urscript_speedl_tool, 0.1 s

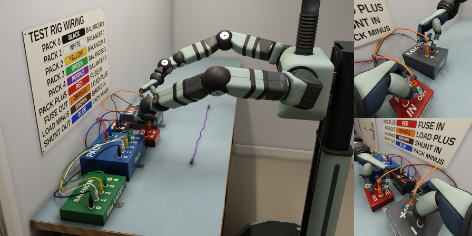R -119 568 1453, 13 80 -59, -97 -3 -25, 13, tips 13 22 104, 13 57 105, 5 37 61, -8 34 54. L -103 604 1339, 36 80 49, 81 -1 -59, 13, tips 12 -22 104, 13 -57 105, 5 -37 61, -8 -34 55. Base. Camera 678, 0 40 92, 100 -1 0

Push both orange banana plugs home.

speedl(in_tool([0.050, -0.013, 0.007, 0.04, -0.49, 0.06]), a=5) # right
rq_move(215) # right
set_thumb([0.000, 0.000, 0.000]) # right
set_index([0.000, 0.000, 0.000]) # right
set_middle([0.000, 0.000, 0.000]) # right
set_ring([0.000, 0.000, 0.000]) # right
speedl(in_tool([0.058, 0.000, 0.003, 0.02, -0.51, 0.01]), a=5) # left
rq_move(214) # left
set_thumb([-0.001, -0.011, -0.003]) # left
set_index([0.003, 0.010, 0.000]) # left
set_middle([0.000, 0.000, 0.000]) # left
set_ring([0.000, 0.000, 0.000]) # left
set_base([0.000, 0.000, 0.00])
